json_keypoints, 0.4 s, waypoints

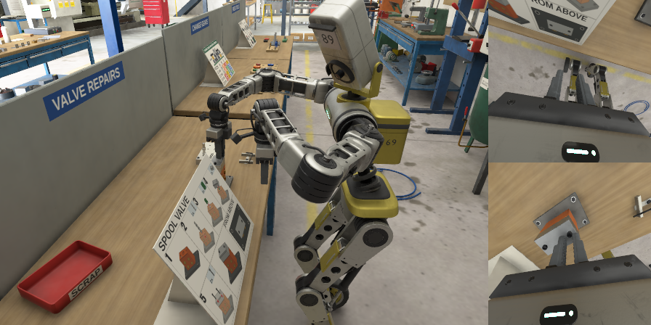R 491 -68 139, 0 -1 -100, -36 -93 1, 14. L 311 215 217, 0 0 -100, 0 -100 0, 26. Base. Camera 286 1079 742, 9 -87 -48, -100 -9 -1
{"right": {"points": [491.2, -67.2, 258.6, 497.5, -52.2, 138.5, 485.0, -83.9, 138.7]}, "left": {"points": [310.8, 215.0, 336.9, 311.1, 192.2, 216.9, 311.2, 237.8, 217.0]}, "base": [0.0, 0.0, 0.000]}

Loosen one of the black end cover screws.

{"right": {"points": [503.5, -76.5, 258.6, 509.9, -61.8, 138.6, 498.1, -91.8, 138.6]}, "left": {"points": [311.4, 215.4, 336.6, 311.5, 192.6, 216.6, 311.6, 238.2, 216.6]}}
